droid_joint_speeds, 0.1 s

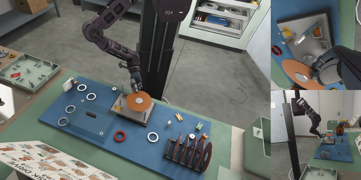R joints 36 57 -116 117 -43 -70 -61, 345 -207 103, 100 9 3, 3 0 -100, 0, tips 13 35 104, 19 45 105, 6 44 105, -9 36 47, -18 35 42. Torso joints 870. Base. Camera 943 -337 799, -66 13 -74, 14 99 5

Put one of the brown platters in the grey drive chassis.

[0.00, 0.00, 0.00, 0.00, 0.00, 0.00, 0.00, 1.00, 0.000, 0.000, 0.000, 0.000, 0.000, 0.000, 0.000, 0.000, 0.000, 0.000, 0.000, 0.000, 0.000, 0.000, 0.000, 0.000, 0.000, 0.000, 0.00]
